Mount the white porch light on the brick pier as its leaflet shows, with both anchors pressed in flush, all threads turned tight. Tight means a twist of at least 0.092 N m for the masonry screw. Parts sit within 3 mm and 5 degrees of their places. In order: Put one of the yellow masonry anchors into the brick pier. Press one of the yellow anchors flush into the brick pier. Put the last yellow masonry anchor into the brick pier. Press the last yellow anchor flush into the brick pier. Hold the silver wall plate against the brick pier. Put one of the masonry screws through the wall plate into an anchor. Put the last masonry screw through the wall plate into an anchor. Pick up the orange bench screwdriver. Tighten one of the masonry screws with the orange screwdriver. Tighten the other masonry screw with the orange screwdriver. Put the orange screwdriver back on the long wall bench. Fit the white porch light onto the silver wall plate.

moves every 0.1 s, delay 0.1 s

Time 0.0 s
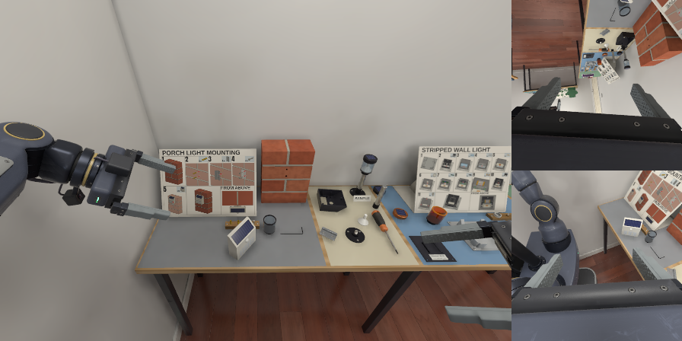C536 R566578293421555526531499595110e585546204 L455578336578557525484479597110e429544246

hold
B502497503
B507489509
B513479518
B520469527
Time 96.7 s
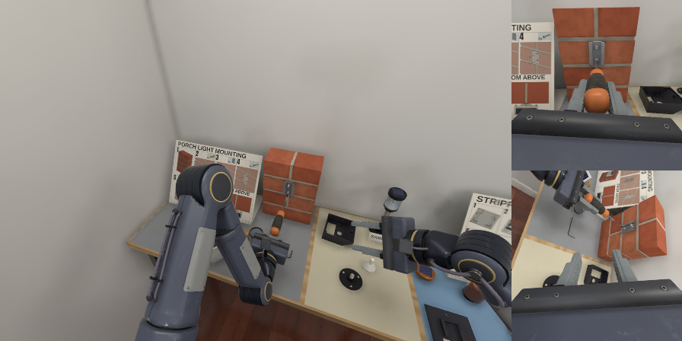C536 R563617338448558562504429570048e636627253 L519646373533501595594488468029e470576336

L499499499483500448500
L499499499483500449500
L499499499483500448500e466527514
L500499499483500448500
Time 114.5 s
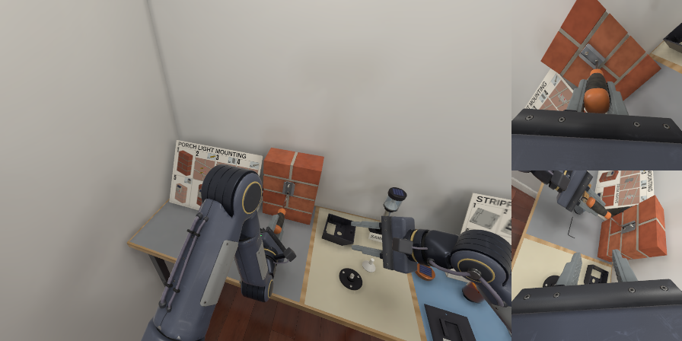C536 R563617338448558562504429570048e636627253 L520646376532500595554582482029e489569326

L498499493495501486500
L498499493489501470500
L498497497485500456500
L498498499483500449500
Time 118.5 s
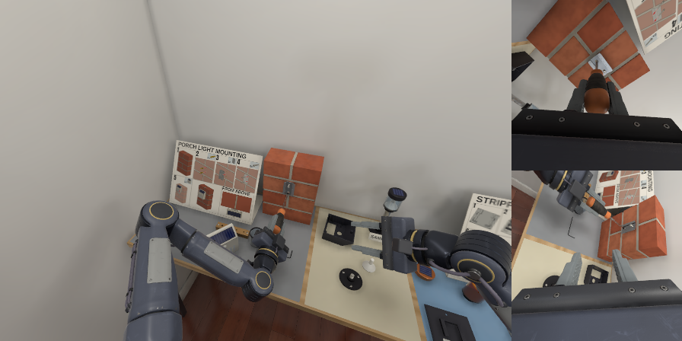C536 R563618338448558562504429570048e636627253 L520646376532500595447417518029e439606345

L500498502518501553500
L500499502519501554500
L500499502519501553500
L500499502519500554500
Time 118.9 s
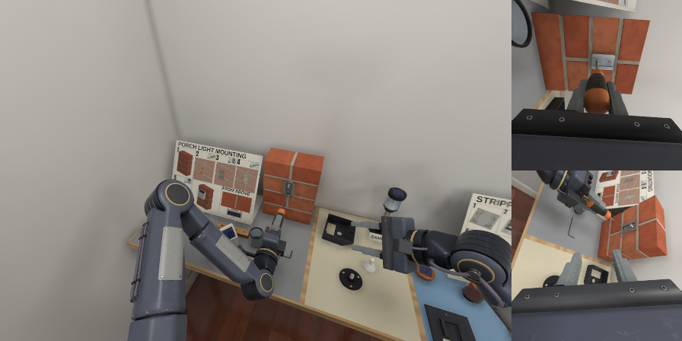C536 R563618338448558562504429570048e636627253 L520646376532500595523403492029e452590343

L501498501519500554500
L500498502518501554500
L500498502518501554500
L500499502518501553500
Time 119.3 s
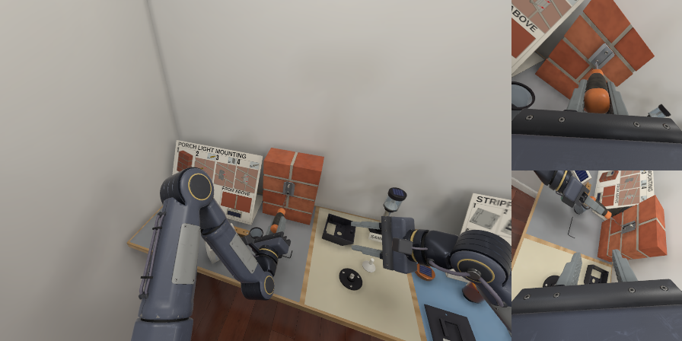C536 R563618338448558562504429570048e636627253 L520646376532500595584453472029e466578338

L500499502519501553500
L500499502518501553500
L501499501518500553500
L501499501519500554500
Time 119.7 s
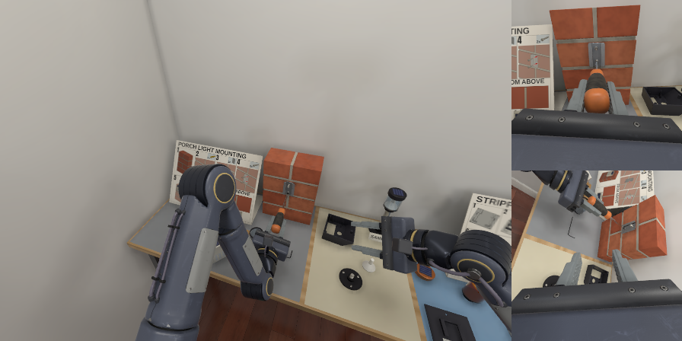C536 R563618338448558562504429570048e636627253 L520646376532500595589534470029e481571330

L500499502517501550500
L500498502511501532500
L500498502504501511500
hold
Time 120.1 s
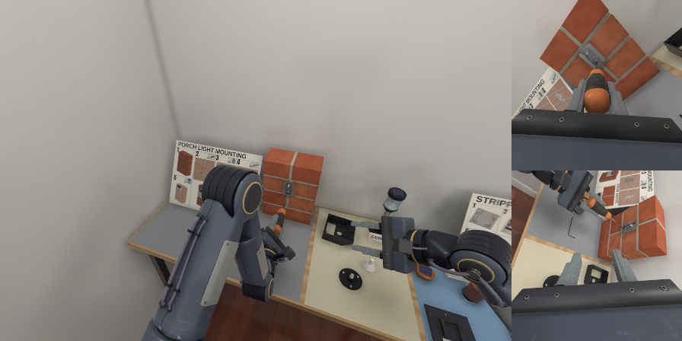C536 R563618338448558562504429570048e636627253 L520646376532500595555581482029e490569325

L500498502500501501500
hold
hold
L499498497498501495500e493500503
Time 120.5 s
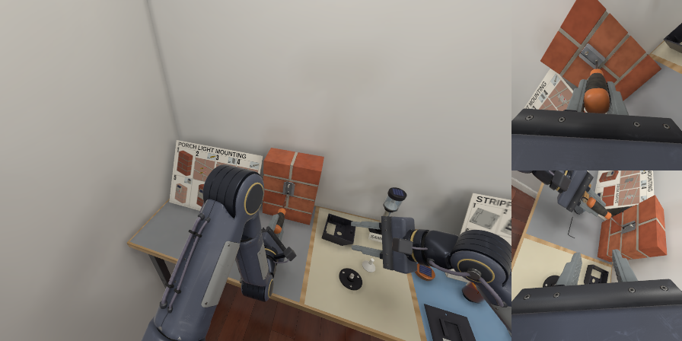C536 R563618338448558562504429570048e636627253 L520646376532500595555582481029e490569325

L498498493495501487500
L498499493490501471500
L498498497485500456500
L498499499482499448500
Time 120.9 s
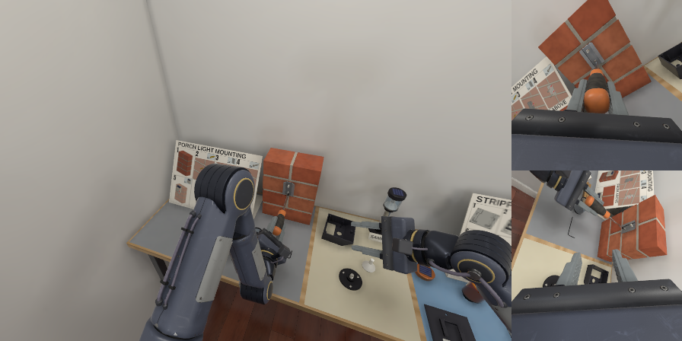C536 R563618338448558562504429570048e636627253 L520646374533501594582549471029e481571329

L498499499483500448500
L499499499483500449500
L499499500483500449500e466518517
L499499500483500448500
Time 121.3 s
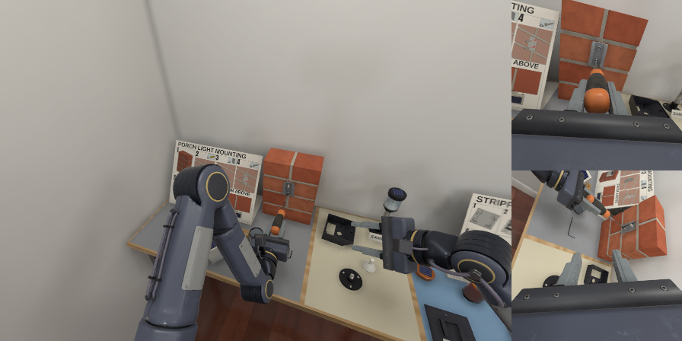C536 R563618338448558562504429570048e636627253 L520646374532500595590468470029e467577337

L499499499483501448500
L499499499482501447500
L499499499482500448500
L500499499482500448500
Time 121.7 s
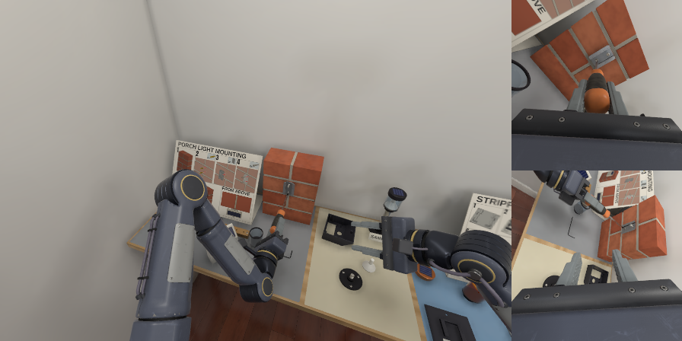C536 R563617338448558562504429570048e636627253 L519646374532501595538408488029e454588342

L500500499483500448500
L499500499483500448500
L499499499483500447500
L499499499483500448500e468545502
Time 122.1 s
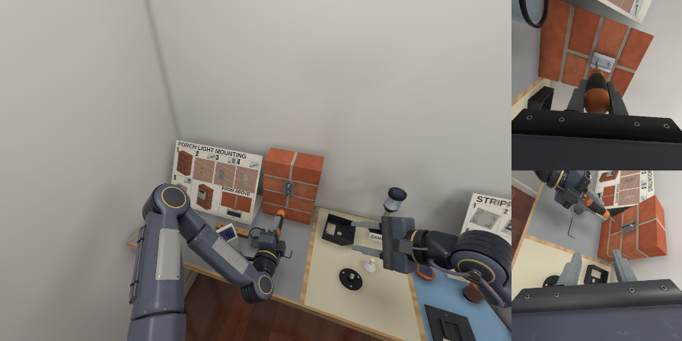C536 R563617338448558562504429570048e636627253 L520646374532500595461409514029e441603345

L499499499482500448500
L500499499483500448500
L500499499483500449500
L499499500483500449500
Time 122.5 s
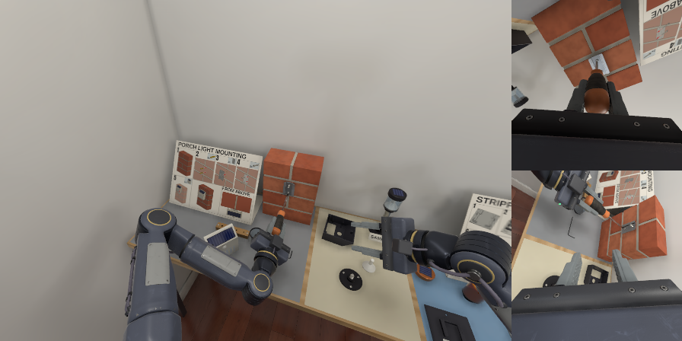C536 R563618338448558562504429570048e636628252 L520646374532501595410469531029e429626343

L499499499483500448500
L500499499483500448500
L500499499483500450500
L500499500487500462500
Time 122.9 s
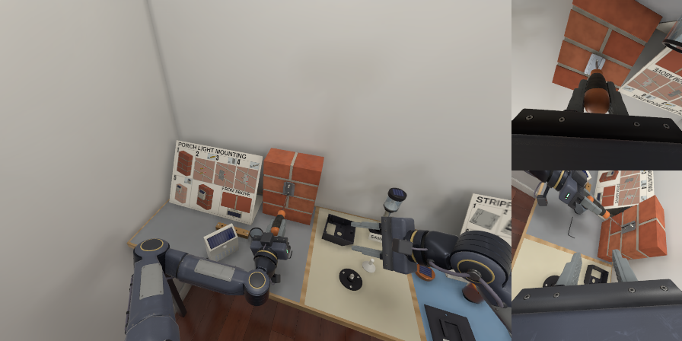C536 R563618338448558562504429570048e636627253 L520646374532501595418549528029e424650335

L500500501492500476500
L501500504497500488500
L502499506500500497500
L501499504502500505500e500490506
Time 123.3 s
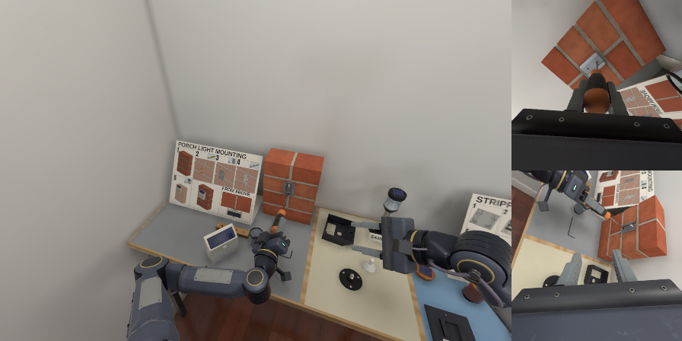C536 R563618338448558562504429570048e636627253 L520646376532500595431568523029e425657332

L501499501504501511500
L500499501506501515500
L500499501507500519500
L501499501511500532500
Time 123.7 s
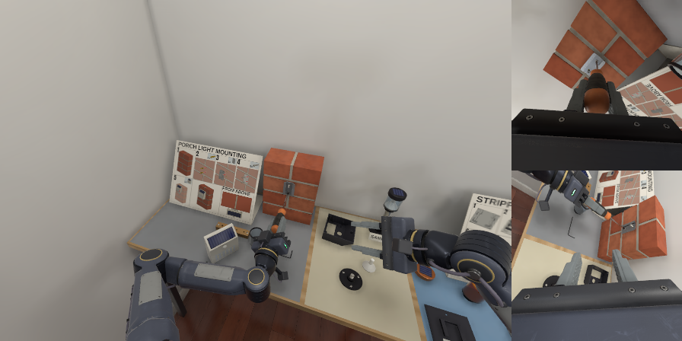C536 R563618338448558562504429570048e636627253 L520646376532500595418550528029e425650335

L501500501516500544500
L500500501518501550500
L500499502517501550500
L500499501517501550500
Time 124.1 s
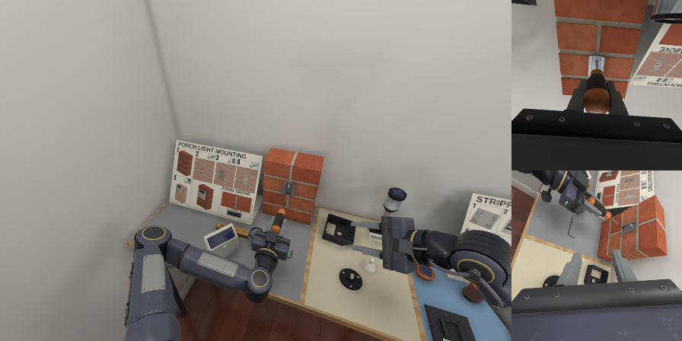C536 R563618338448558562504429570048e636627253 L520646376532500595407480532029e428629343

L500499502518501551500
L500499501518501551500
L501499501517500550500
L501499501518500551500
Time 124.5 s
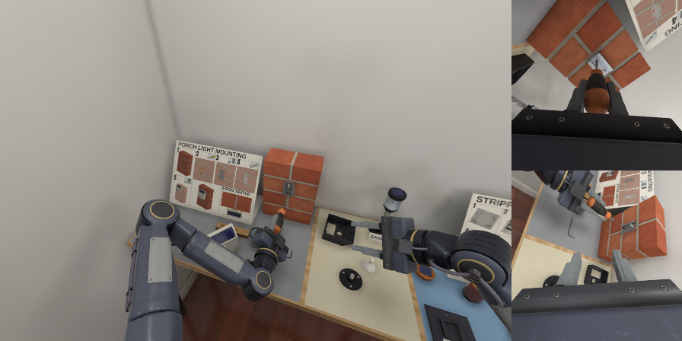C536 R563618338448558562504429570048e636627253 L520646376532500595449416517029e438608345

L500499502517501550500
L499499502517501551500
L500499502518501550500
L500499502518501550500
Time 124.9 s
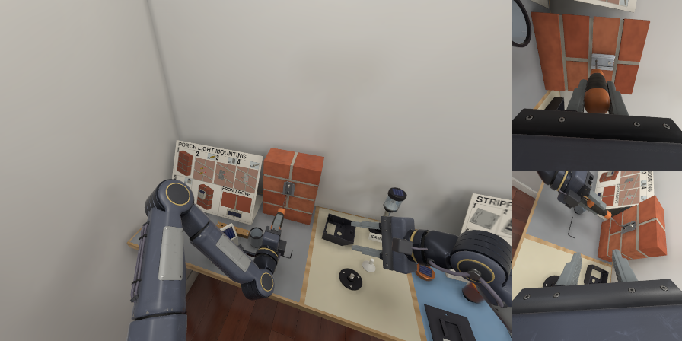C536 R563618338448558562504429570048e636627253 L520646376532500595521402493029e450592344

L500498501517500550500
L500498501517500550500
L500499502518501551500
L500499502517501550500
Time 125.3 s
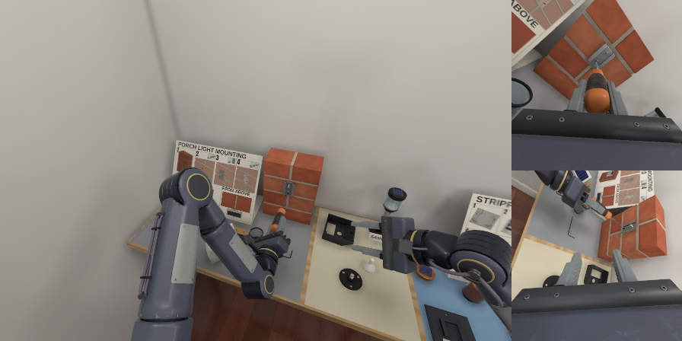C536 R563618338448558562504429570048e636627253 L520646376532500595580447472029e464580339

L500499502516500547500
L500498502511500530500
L500498502504501512500
hold
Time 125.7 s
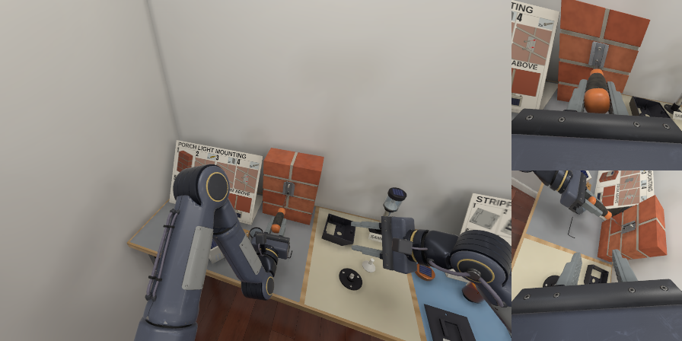C536 R563618338448558562504429570048e636627253 L520646376533500595594490468029e471575335

hold
L500499500499500495500
L499498498497500489500
L496498490497500491500
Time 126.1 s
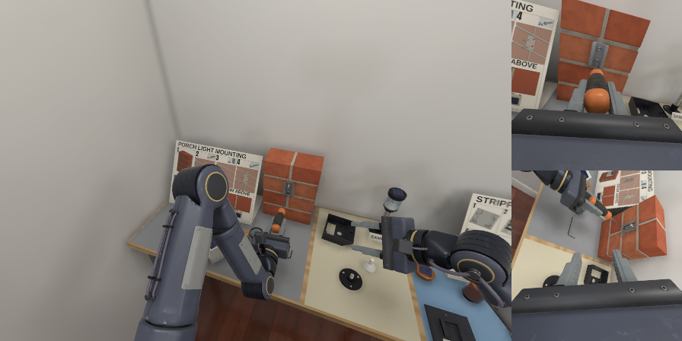C536 R563618338448558562504429570048e636627253 L520646376532500595593481468029e470576336

L493496482
L492491480
L494485483
L494480485
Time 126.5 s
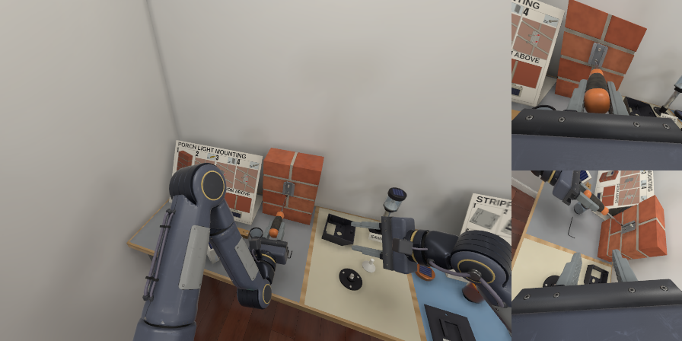C536 R563618338448558562504429570048e636627253 L518643368533500595592478468029e469573334

L495478487499500496500
L497485492493500478500
L499494497487500460500
L499499500484500450500
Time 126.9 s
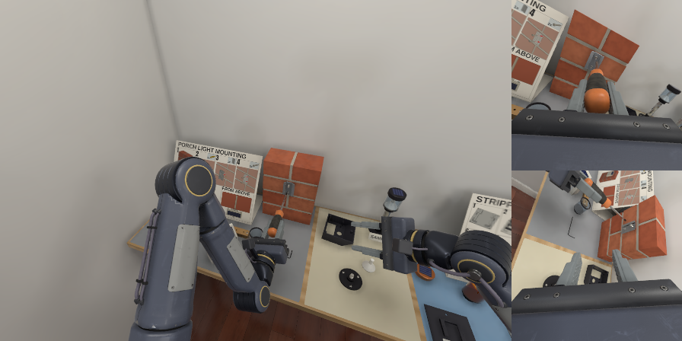C536 R563618338448558562504429570048e636627253 L517637365532500595580447473029e462571334

L499500500483500450500e471525516
L499499499482500449500
L499499499483500449500
L499499499484500449500
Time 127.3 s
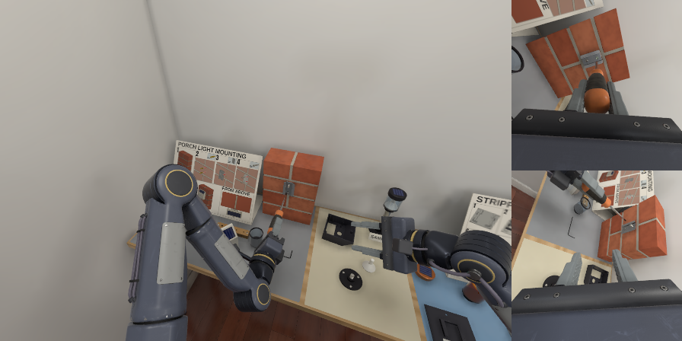C536 R563618338448558562504429570048e636627253 L517637365532501595519402495029e450582340

L499499500484500450500
L499499500483500449500
L500499499483500450500
L500499499483500449500
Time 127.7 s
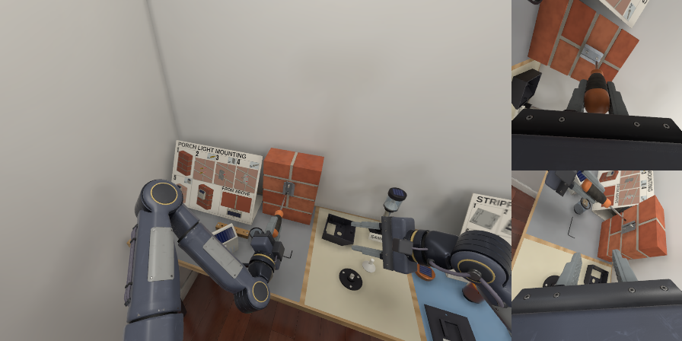C536 R563618338448558562504429570048e636627253 L517637365532501595445418519029e438599343

L499499499483500449500e473552502
L499499499483500448500
L500499499484500450500
L500500499483500450500
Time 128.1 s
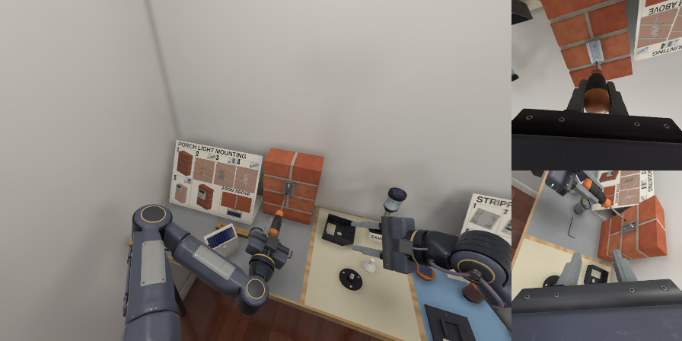C536 R563618338448558562504429570048e636627253 L517637365532501595406486532029e429622343

L500500499483500449500
L499499499483500449500
L499499499484500452500
L499499499490500469500
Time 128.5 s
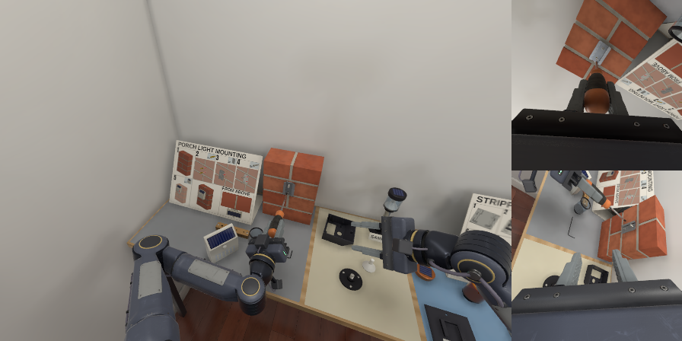C536 R563618338448558562504429570048e636627253 L517637365533501595425561525029e425648336

hold
L500499499
hold
L500499500
L502499505
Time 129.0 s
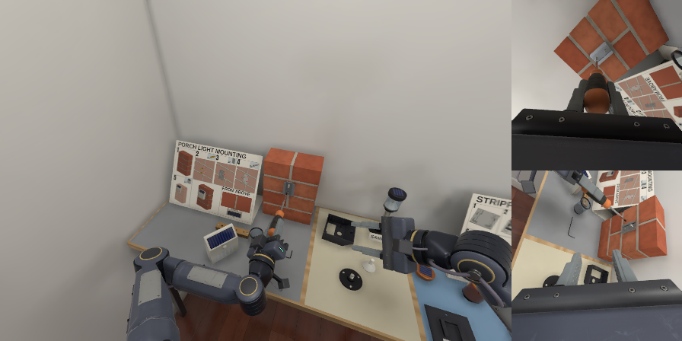C536 R563618338448558562504429570048e636627253 L517637365533501594431568524029e425651335

L503499511e499494502
L504499514501500500500e498493503
L503499513
L503499509
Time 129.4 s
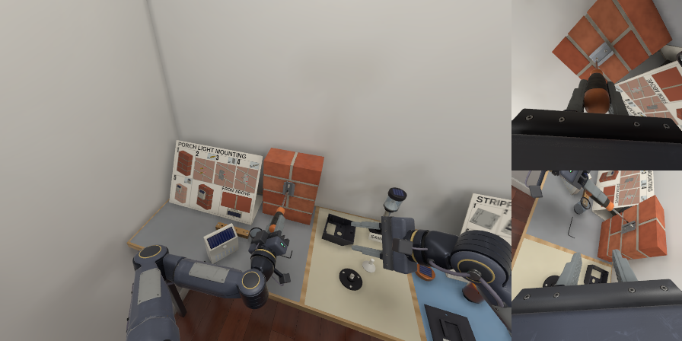C536 R563618338448558562504429570048e636627253 L518637370533500595431568524029e425649336

L502499506
L501499505
L501499504
L501499502
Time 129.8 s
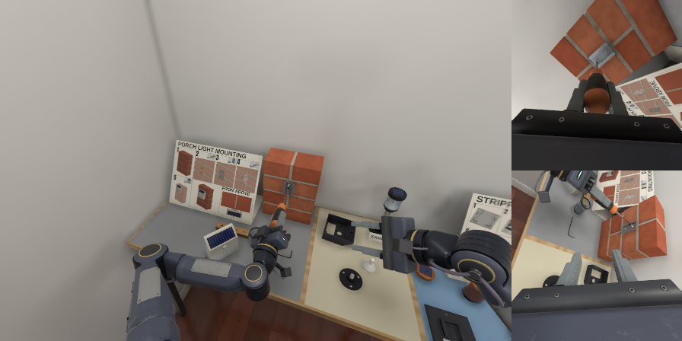C536 R563617338448558562504429570048e636627253 L519637374532500595431568524029e425648336

hold
hold
L500499502502501505500
L501499502504501511500
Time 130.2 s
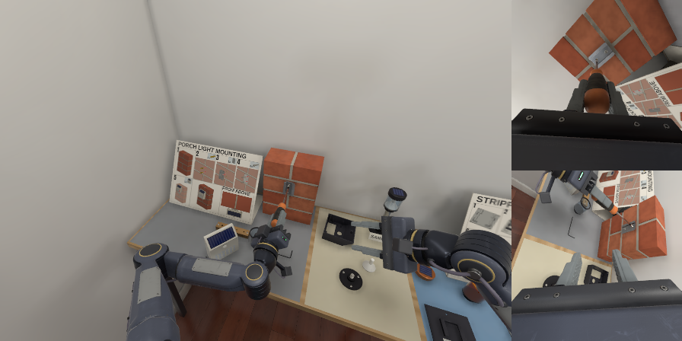C536 R563617338448558562504429570048e636627253 L519637374533500595429566524029e425647337

L501499502506500515500
L502499502508500519500
L501499502512501533500
L501499502516501545500
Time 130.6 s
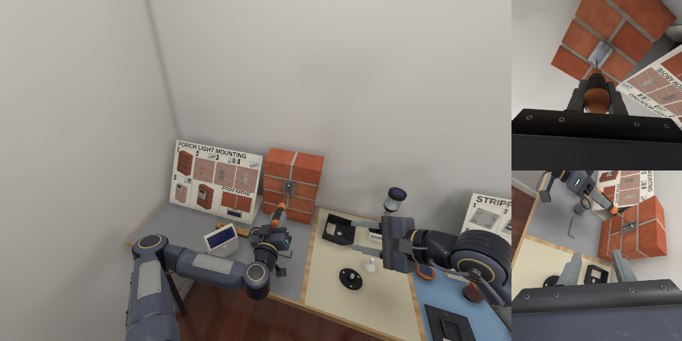C536 R563617338448558562504429570048e636627253 L519637374532500595411535530029e426636340

L501499502518501551500
L501499502518501552500
L501500502519501553500
L501500502519501554500
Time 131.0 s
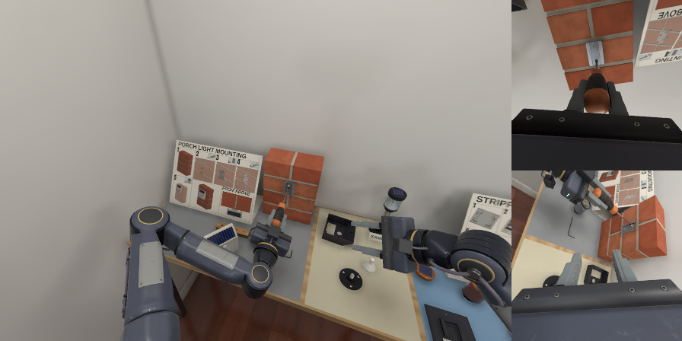C536 R563617338448558562504429570048e636627253 L520637374532500595415455529029e431611344

L501499502518501553500
L501499502518501553500
L501500502518501553500
L500500502518501552500
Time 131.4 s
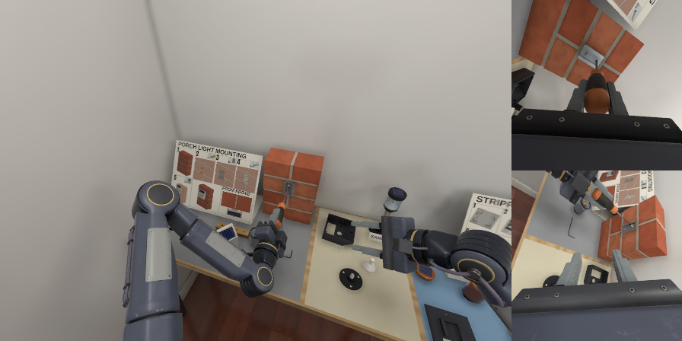C536 R563617338448558562504429570048e636627253 L520637374532500595475404509029e442591342

L500500502518501553500
L500499502518501553500
L500499502518500553500
L500499502519500553500
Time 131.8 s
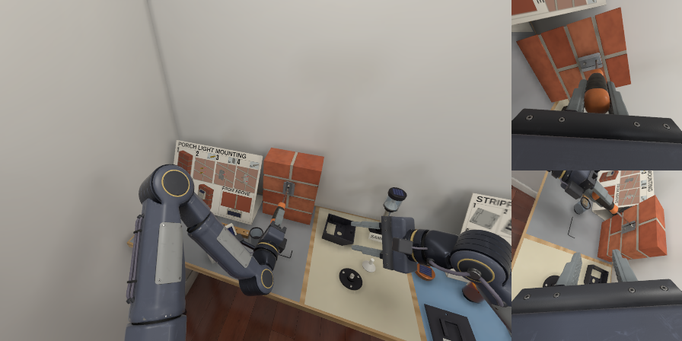C536 R563617338448558562504429570048e636627253 L520637374532500595551415483029e454576337

L500499502519500553500
L500499503518500553500
L500499503518500553500
L500499503519501554500
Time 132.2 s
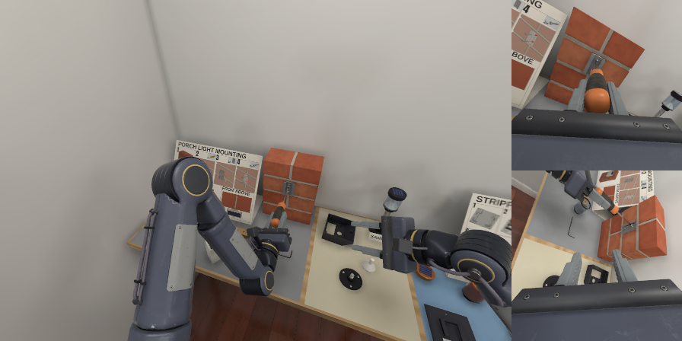C536 R563617338448558562504429570048e636627253 L520637374532500595593482468029e467567331

L500499503519500554500e525487485
L500499502519500554500
L500499502519500552500
L500499502517500549500
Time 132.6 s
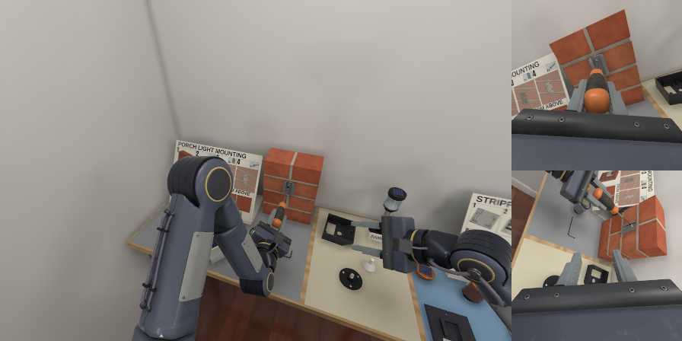C536 R563617338448558562504429570048e636627253 L520637374532500595574562475029e478562324

L500498502511500532500
hold
hold
L500499502501501500500
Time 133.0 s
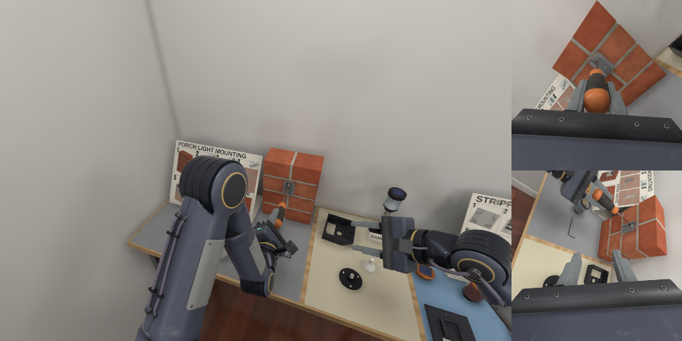C536 R563617338448558562504429570048e636627253 L520637374532501595554582481029e482560320

hold
hold
L498499497499500494500
L497499493496500486500
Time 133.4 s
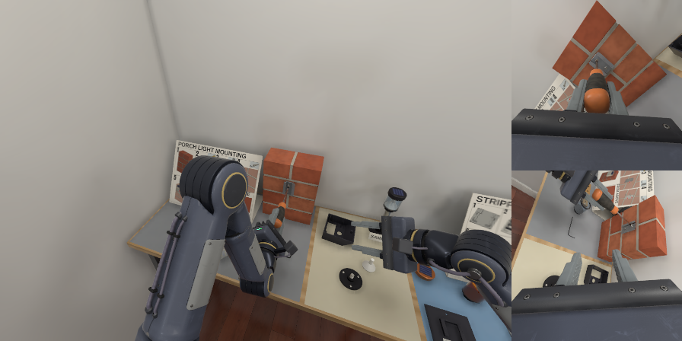C536 R563617338448558562504429570048e636627253 L519637374532500595557580481029e482561321

L497499493490500471500
L498499497485500456500
L498499500483500449500e471511519
L499499500483501448500
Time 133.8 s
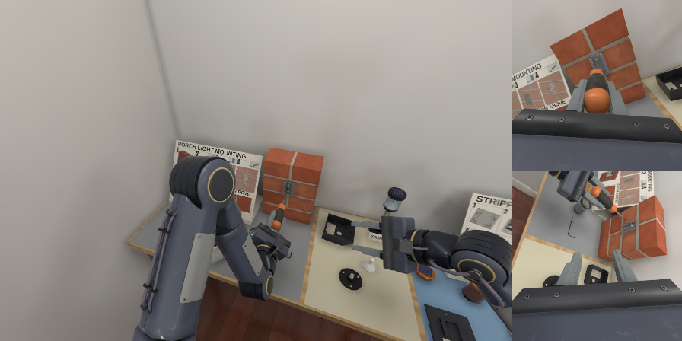C536 R563617338448558562504429570048e636627253 L519637372532501595590531469029e473564326

L499499499482500447500
L499499499482500449500
L499499499483500449500
L499499499483500448500
